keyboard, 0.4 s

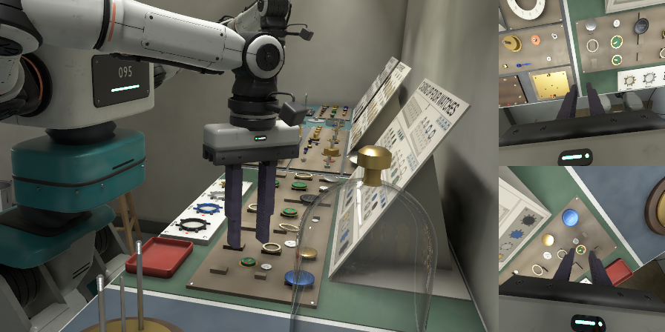R 9 285 642, 0 100 0, -89 0 -45, 35. L 56 189 1167, 0 100 0, -23 0 -97, 23. Base. Camera 332, 1 27 96, 100 -4 0

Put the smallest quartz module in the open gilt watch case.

R> d1 f28 w2
